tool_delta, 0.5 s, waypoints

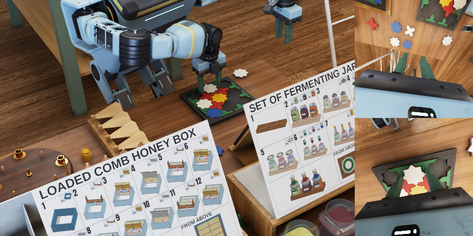R 51 1099 1584, -1 100 0, 87 1 49, 59. L 294 892 1546, 1 100 0, -50 0 87, 34. Base. Camera 1132, -4 62 79, 100 6 0

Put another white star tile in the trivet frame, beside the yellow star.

R500500502500500501515 L500500501500500500500 B500500500
